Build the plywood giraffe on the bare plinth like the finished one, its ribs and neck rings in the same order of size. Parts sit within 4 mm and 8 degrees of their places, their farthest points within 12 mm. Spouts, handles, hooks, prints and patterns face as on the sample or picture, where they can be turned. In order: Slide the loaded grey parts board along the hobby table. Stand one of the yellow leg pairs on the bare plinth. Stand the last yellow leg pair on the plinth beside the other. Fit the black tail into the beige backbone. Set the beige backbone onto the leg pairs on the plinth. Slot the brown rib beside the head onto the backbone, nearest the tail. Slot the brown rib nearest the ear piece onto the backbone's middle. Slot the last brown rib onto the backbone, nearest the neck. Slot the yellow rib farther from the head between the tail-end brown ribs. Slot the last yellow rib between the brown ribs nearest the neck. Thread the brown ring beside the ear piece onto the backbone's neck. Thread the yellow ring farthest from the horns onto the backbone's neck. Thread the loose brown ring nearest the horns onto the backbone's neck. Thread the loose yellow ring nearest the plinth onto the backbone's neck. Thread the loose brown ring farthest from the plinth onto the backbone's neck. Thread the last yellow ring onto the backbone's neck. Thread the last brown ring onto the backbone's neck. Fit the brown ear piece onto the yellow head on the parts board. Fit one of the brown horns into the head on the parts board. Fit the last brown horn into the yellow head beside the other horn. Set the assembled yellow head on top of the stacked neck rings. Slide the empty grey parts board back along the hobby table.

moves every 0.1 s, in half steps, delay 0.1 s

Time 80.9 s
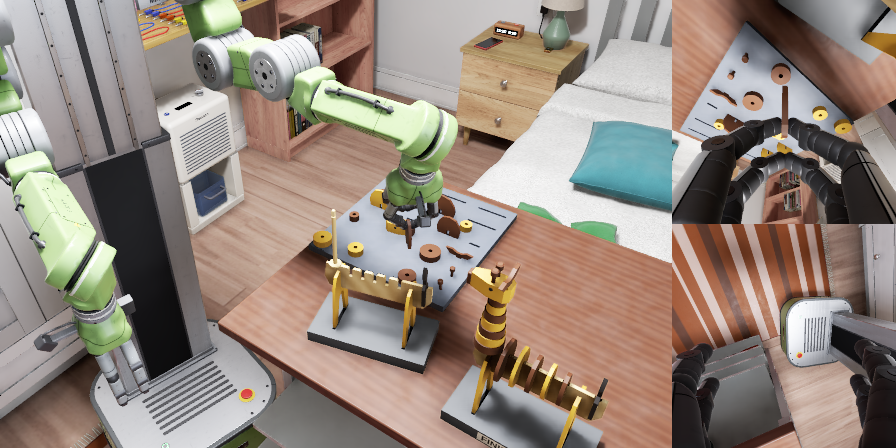C538 R404689407486597518439477576126t518426647i518574647m482574647r482426647e363618454 L529664467498591541400501491000t518508646i518493646m482496645r482506645e470602489

L482472418506536499500
L483476425506534499500
L484480431506530499500
L487486443507524501500
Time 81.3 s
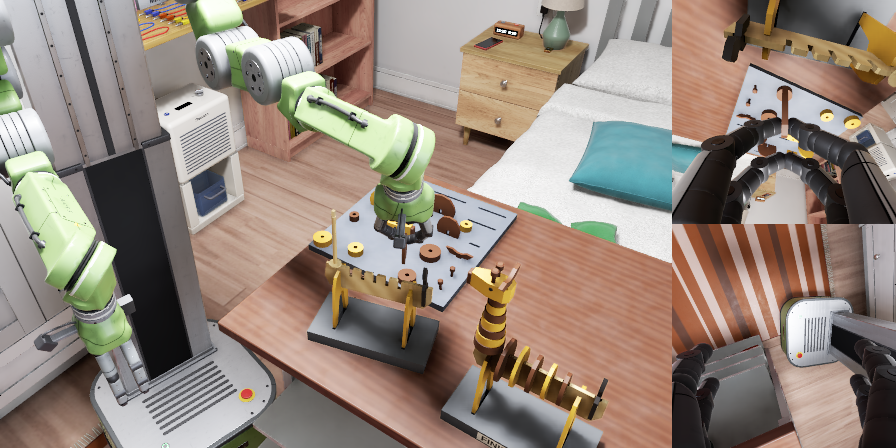C538 R404689407486597518439477576126t518426647i518574647m482574647r482426647e363618454 L527657447512589544402502522000t518508646i518493646m482496645r482506645e468598477

L487492457504520500500
L491498471503514501500
L493502483502508499500
L496500493
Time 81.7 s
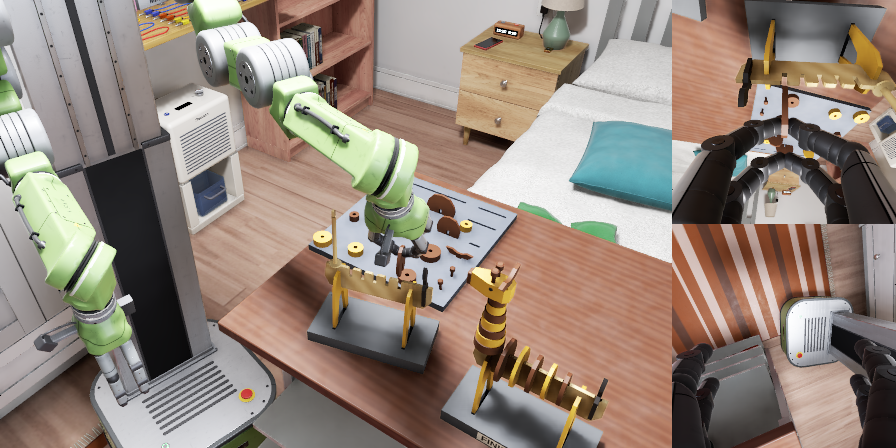C538 R404689407486597518439477576126t518426647i518574647m482574647r482426647e363618454 L525655437518587546407500536000t518508646i518493646m482496645r482506645e467596470

L496500497
hold
hold
L496502500
L495506498
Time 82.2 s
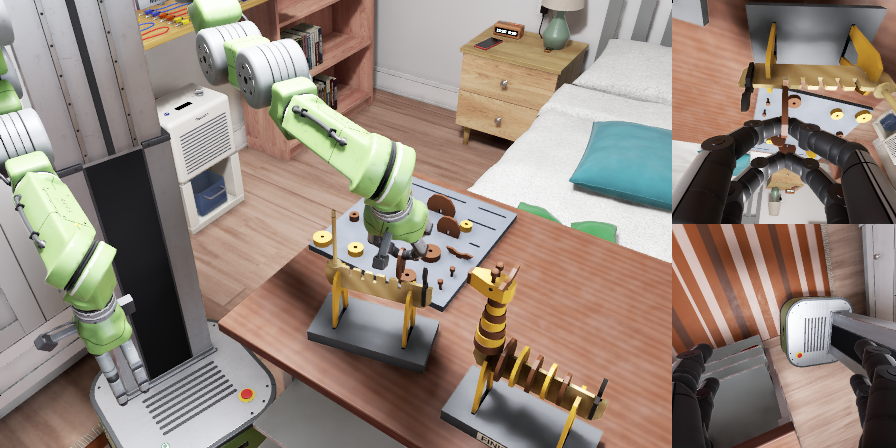C538 R404689407486597518439477576126t518426647i518574647m482574647r482426647e363618454 L525655436519587546407501537000t518508646i518493646m482496645r482506645e467596469

L495510498503500501500
L497512499
L497510499e522518511
Re508498502 L497512499e521524513
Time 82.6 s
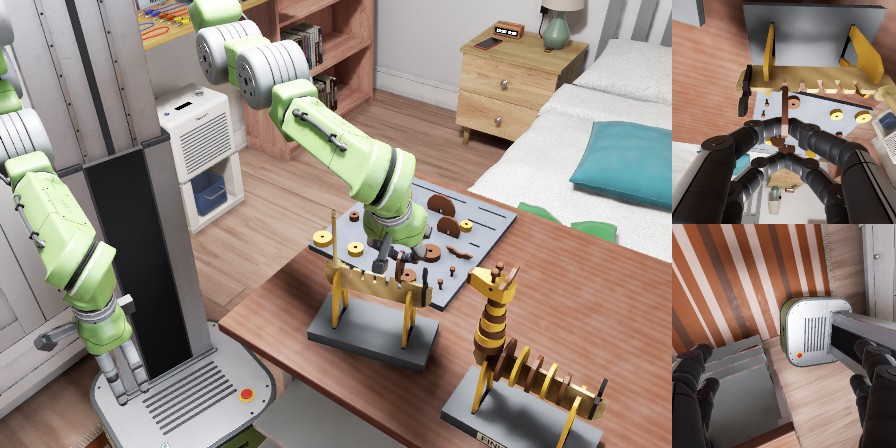C538 R404689407486597518439477576126t518426647i518574647m482574647r482426647e363618454 L525657436519586547407500538000t518508646i518493646m482496645r482506645e467596468

L496512500e520524512
Re508496502 L496510500e521520513
L496510500e519518514
L496508500e519516514
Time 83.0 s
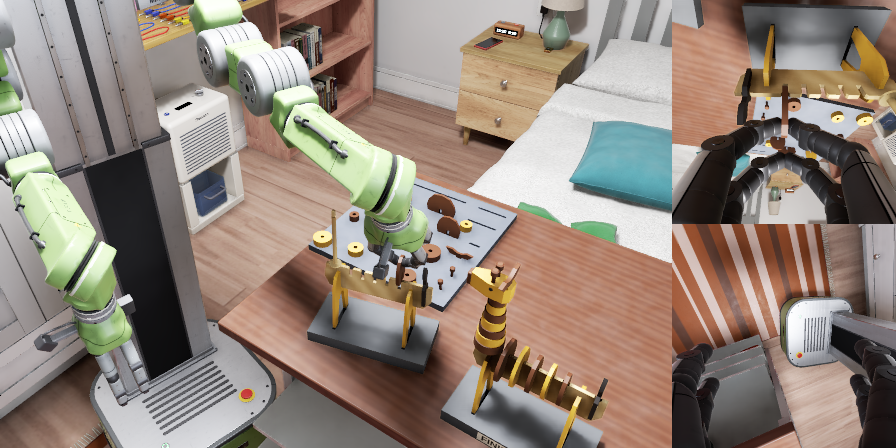C538 R404689407486597518439477576126t518426647i518574647m482574647r482426647e363618454 L525659436519586547407500537000t518508646i518493646m482496645r482506645e468599468

Re508496502 L496510500e519516514
L496510500e520512512
L496514500e520514512
L496516500e519518514
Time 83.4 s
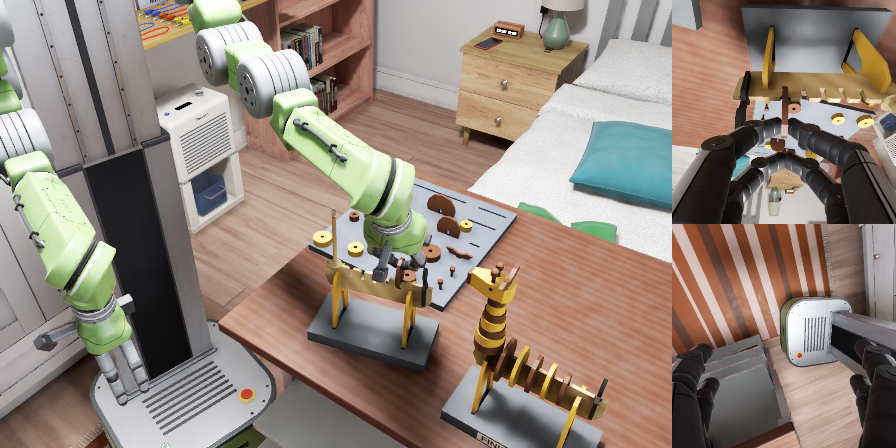C538 R404689407486597518439477576126t518426647i518574647m482574647r482426647e363618454 L525660436519586547407500537000t518507646i518493646m482496645r482506645e468600468

L496514500e519518514
Re508496502 L496514500e519516514
L496516500e519514514
Re508494502 L496516500e521516513
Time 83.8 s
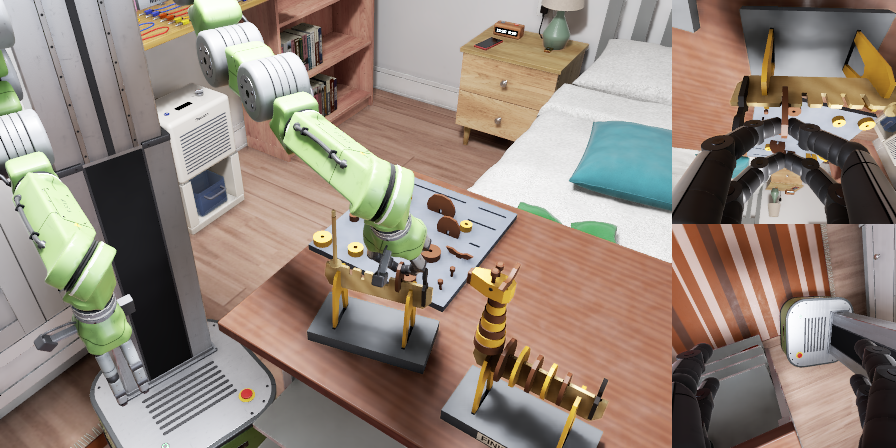C538 R404689407486597518439477576126t518426647i518574647m482574647r482426647e363618454 L525663436519586547407500538000t518507646i518493646m482496645r482506645e468601468

L497514502e519514514
L496514500e519514514
L496516500e518514513
L496516500e519516514
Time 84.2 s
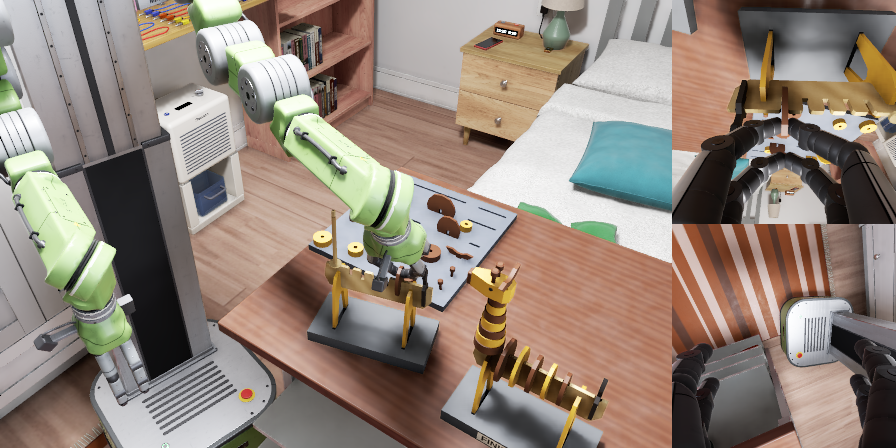C538 R404689407486597518439477576126t518426647i518574647m482574647r482426647e363618454 L525665436519586547407500537000t518507646i518493646m482496645r482506645e468602468

Le521514513
L496506500
hold
hold
hold
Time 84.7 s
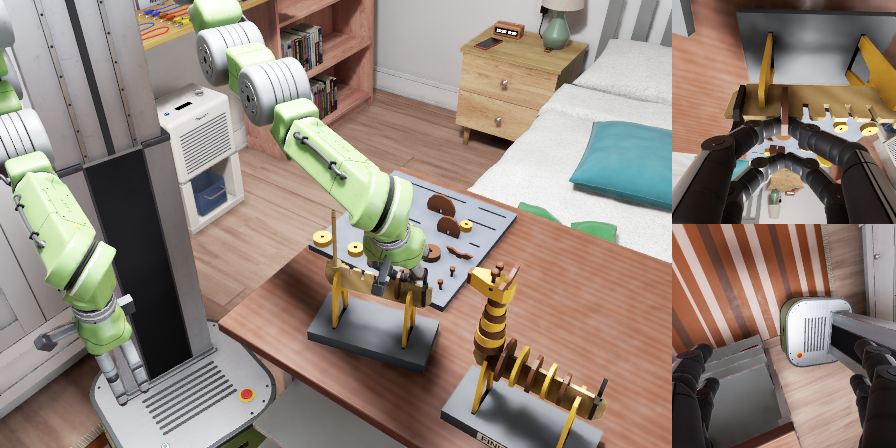C538 R404689407486597518439477576126t518426647i518574647m482574647r482426647e363618454 L525667436519586547407500538000t518507646i518493646m482496645r482506645e468603468

L497500499t500482490i500526486m500524485r500476486
Lt500494497i500509496m500509496r500491496
Lt500501500i500499500m500499500r500501500
Lt500501500i500499500m500499500r500501500
Lt500501500i500499500m500499500r500501500
Lt500502500i500498500m500498500r500502500
Lm500499499
hold
Lt500499500i500499500
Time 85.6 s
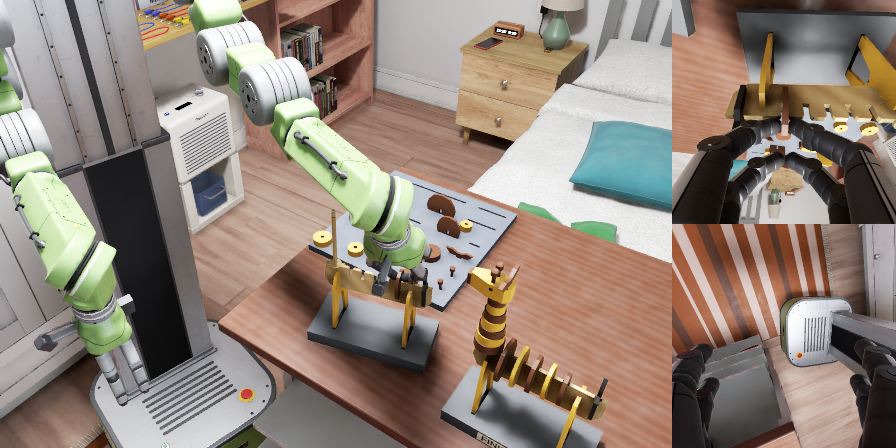C538 R404689407486597518439477576126t518426647i518574647m482574647r482426647e363618454 L525667436519586547407500538006t518511646i518490646m482493646r482510646e468603468

hold
Li500499500
L496488500
L496478500t500498500i500502500m500500501r500499500
L496478500t500496500i500504500m500502501r500496500
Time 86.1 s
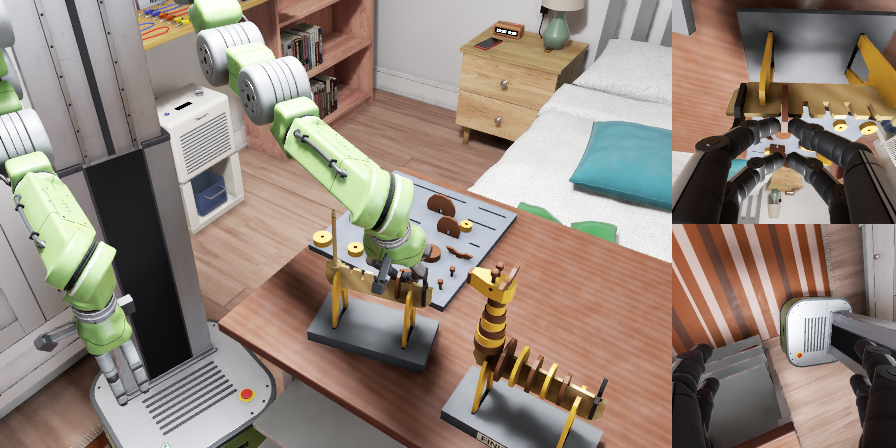C538 R404689407486597518439477576126t518426647i518574647m482574647r482426647e363618454 L525665436519586547407500537006t518510646i518489646m482493645r482510646e468603468

L496484500t500496500
Lt500495500i500504500m500503500
Li500504500r500496500
Lt500495498i500507497m500508497r500492497
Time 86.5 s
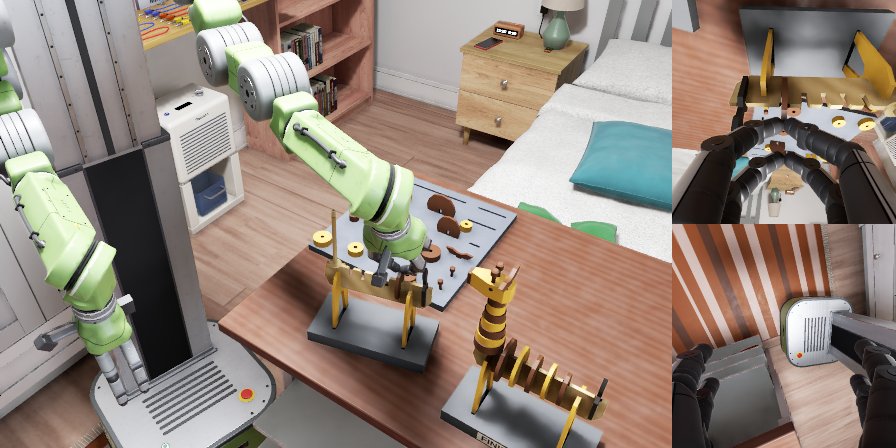C538 R404689407486597518439477576126t518426647i518574647m482574647r482426647e363618454 L525663436519586547407500538000t518506647i518492647m482494647r482508647e467601468

L496502500t500486492i500521489m500522489r500479489
L496508500t500477486i500532479m500533479r500468479
L496512500t500477486i500533478m500534477r500466478
L497514502t500480488i500530481m500530480r500469480
L497516502t500478487i500533479m500533478r500467478
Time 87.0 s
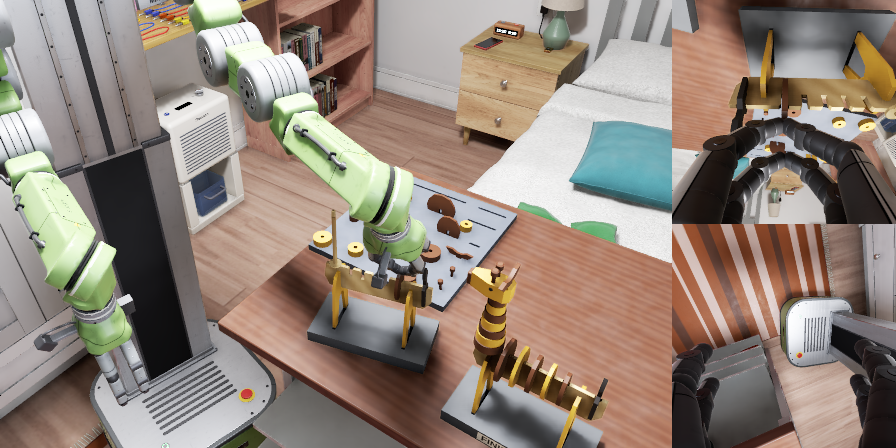C538 R404689407486597518439477576126t518426647i518574647m482574647r482426647e363618454 L525664436519586547407500537000t518504646i518494646m482496646r482506646e467601468

L497516502
L495516503
L495518503
hold
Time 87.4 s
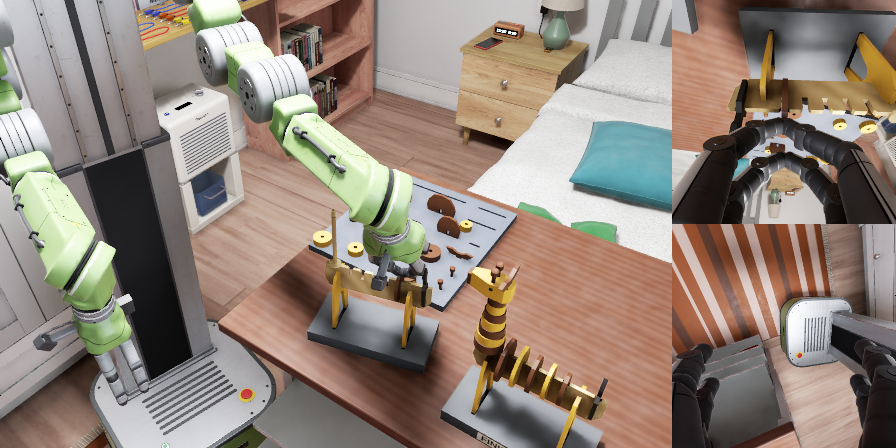C538 R404689407486597518439477576126t518426647i518574647m482574647r482426647e363618454 L525665436519586546407501538000t518504646i518494646m482496646r482506646e468602469

L497510502
L497500499i500532479m500532478
L495494496t501486491i500523486m500523485r500476485
L494488494503500501500t501501498i500505496m500504496r500495496
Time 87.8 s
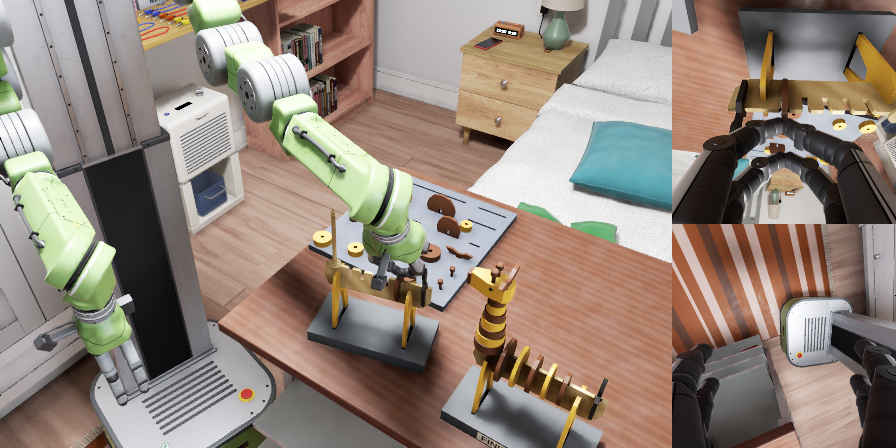C538 R404689407486597518439477576126t518426647i518574647m482574647r482426647e363618454 L524665436519587546407500537000t518504646i518494646m482496646r482506646e468602468

Lt500511501i500491501m500489500r500509500
L495494498t500511501i500489501m500488501r500510501
hold
Li500495501
